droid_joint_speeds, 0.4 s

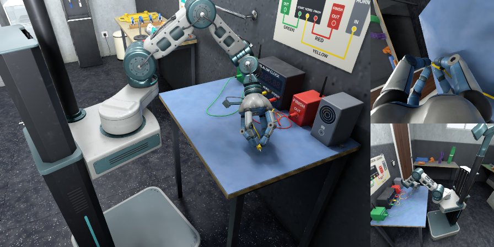R joints -32 63 47 99 57 24 -70, 386 -326 66, -44 -63 -64, 84 -3 -54, 16, tips 0 -17 157, 19 0 158, 0 19 158, -17 0 157. Torso joints 538. Base. Camera -185 -718 614, 47 66 -58, 80 -60 -4

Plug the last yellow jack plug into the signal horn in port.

[-0.13, 0.29, -0.33, 0.57, -0.50, -0.92, -0.48, 0.99, 0.000, 0.000, 0.000, -0.006, 0.000, -0.001, 0.000, -0.003, -0.003, 0.000, 0.000, 0.000, 0.000, 0.000, 0.000, 0.000]
